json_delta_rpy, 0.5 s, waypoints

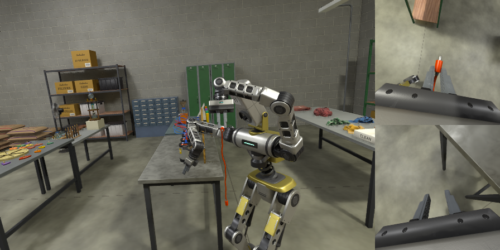R 364 -322 903, 25 -43 -86, -87 -50 0, 36. L 405 113 1278, 32 38 -87, 77 -64 0, 15. Base. Camera 1030 844 1500, -51 -84 -21, -84 53 -7

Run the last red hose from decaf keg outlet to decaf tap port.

{"right": {"position": {"x": -0.2, "y": 0.0, "z": 0.1}}, "left": {"position": {"x": -0.3, "y": -0.1, "z": 0.3}, "grip": 0.00}, "base": {"forward": 10.4, "left": 0.0, "turn_left": -0.7}}
